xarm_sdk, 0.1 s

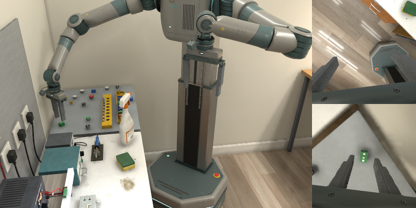R 556 -555 60, 0 1 -100, -6 -100 -1, 48. L 501 304 443, 0 0 -100, 0 -100 0, 128. Base. Camera 1478 745 948, -73 -49 -48, -55 83 -1
right.set_servo_cartesian([555.8, -554.8, 60.3, -179.4, 0.2, -3.7])
right.set_gripper_position(317)
left.set_servo_cartesian([501.4, 304.0, 443.0, -180.0, 0.1, 0.0])
left.set_gripper_position(850)
base.move(0.0, 0.0, 0.0)

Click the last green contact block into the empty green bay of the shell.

right.set_servo_cartesian([555.6, -555.0, 50.0, -179.7, -0.1, -3.6])
left.set_servo_cartesian([501.2, 304.3, 442.8, -180.0, 0.1, 0.0])
